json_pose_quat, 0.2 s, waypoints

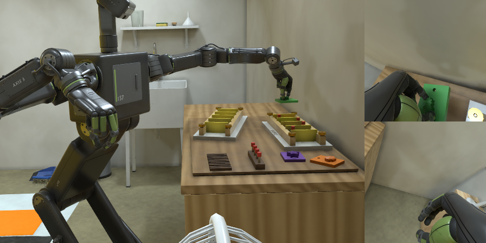R 370 -452 188, 0 0 -100, 100 9 0, 14, tips 15 32 124, 24 61 126, 7 62 125, -10 40 66, -21 39 60. L 460 727 136, 1 -1 -100, -16 -99 1, 12, tips 15 -27 124, 16 -64 125, 7 -45 63, -10 -42 56, -22 -42 51. Base. Camera 1048 -1200 445, -50 84 -21, 86 51 -3
{"right": {"position": [0.370, -0.452, 0.188], "rotation": [0.002, 0.676, 0.737, 0.000], "gripper": 0.014, "thumb": [0.015, 0.032, 0.124], "index": [0.024, 0.061, 0.126], "middle": [0.007, 0.062, 0.125], "ring": [-0.010, 0.040, 0.066], "little": [-0.021, 0.039, 0.060]}, "left": {"position": [0.460, 0.727, 0.136], "rotation": [0.003, 0.997, -0.079, 0.003], "gripper": 0.012, "thumb": [0.015, -0.027, 0.124], "index": [0.016, -0.064, 0.125], "middle": [0.007, -0.045, 0.063], "ring": [-0.010, -0.042, 0.056], "little": [-0.022, -0.042, 0.051]}, "base": [0.000, 0.000, 0.000]}

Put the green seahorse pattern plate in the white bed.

{"right": {"position": [0.369, -0.452, 0.188], "index": [0.024, 0.062, 0.126]}, "left": {"position": [0.459, 0.727, 0.137], "gripper": 0.000, "thumb": [0.016, -0.038, 0.121], "index": [0.017, -0.053, 0.122], "ring": [-0.011, -0.042, 0.056], "little": [-0.021, -0.041, 0.051]}, "base": [0.009, -0.020, 0.020]}
